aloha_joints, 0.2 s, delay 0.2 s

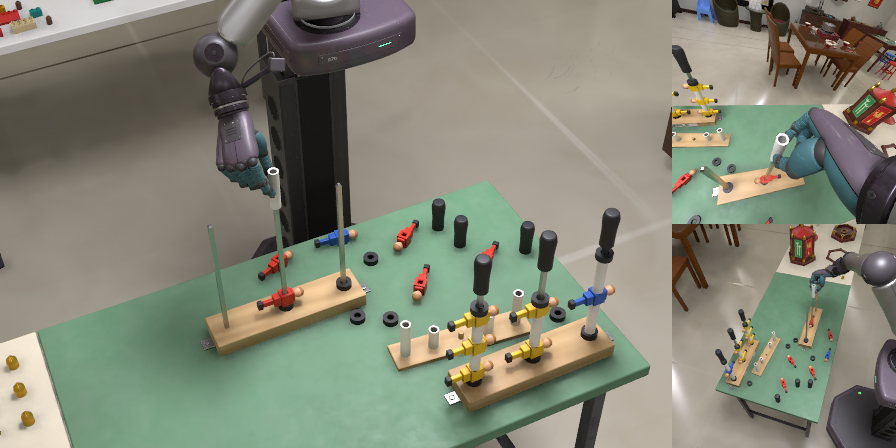R joints 14 39 -46 99 -94 -53 113, 510 -304 332, 20 34 -92, 87 -50 0, 6, tips 15 32 124, 16 61 125, 7 45 63, -10 43 57, -22 42 51. Torso joints 805. Base. Camera 1781 -709 1464, -68 28 -68, 41 91 -4
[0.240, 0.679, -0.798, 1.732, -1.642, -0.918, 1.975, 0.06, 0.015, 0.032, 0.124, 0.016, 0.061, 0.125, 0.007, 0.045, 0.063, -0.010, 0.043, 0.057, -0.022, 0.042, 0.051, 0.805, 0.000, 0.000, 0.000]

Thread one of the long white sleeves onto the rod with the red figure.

[0.318, 0.849, -0.684, 1.754, -1.411, -0.881, 1.738, 0.00, 0.016, 0.038, 0.123, 0.017, 0.054, 0.124, 0.007, 0.045, 0.064, -0.010, 0.043, 0.057, -0.022, 0.042, 0.051, 0.805, 0.000, 0.000, 0.000]
